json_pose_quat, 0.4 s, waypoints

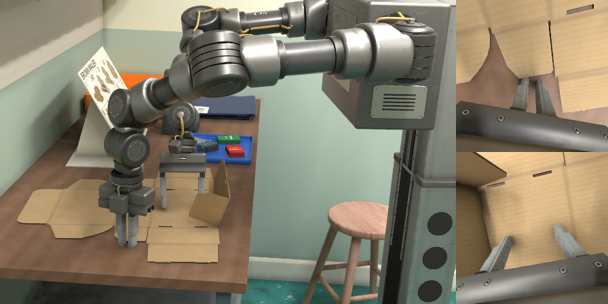R 492 34 17, 0 34 -94, 100 0 0, 75. L 610 223 13, 1 1 -100, -90 44 0, 14. Base. Camera 521 1539 653, -8 -94 -32, -100 8 4
{"right": {"position": [0.492, 0.034, 0.017], "rotation": [0.122, -0.696, -0.697, -0.123], "gripper": 0.075}, "left": {"position": [0.610, 0.223, 0.013], "rotation": [0.004, -0.530, 0.848, 0.002], "gripper": 0.014}, "base": [0.000, 0.000, 0.000]}

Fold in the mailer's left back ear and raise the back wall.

{"right": {"position": [0.492, 0.034, 0.004], "rotation": [0.122, -0.697, -0.696, -0.122], "gripper": 0.076}, "left": {"position": [0.611, 0.214, 0.024], "rotation": [0.000, -0.528, 0.849, -0.004]}, "base": [0.000, 0.000, 0.001]}
